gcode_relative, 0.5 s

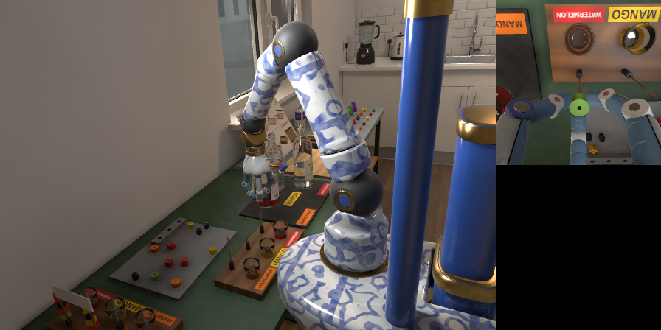R 404 -180 159, 0 0 -100, 49 87 0, 18, tips 0 -16 146, 16 9 146, -14 8 146. Base. Camera -103 709 707, 48 -79 -39, -87 -48 -9

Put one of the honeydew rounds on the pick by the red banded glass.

G91 G1 X-0.1 Y-0.3 Z-39.8 A-0.5 B0.0 C-0.1 S3.6
M100 (index) -0.2 -0.3 -1.0
M100 (middle) -1.2 -0.8 0.4
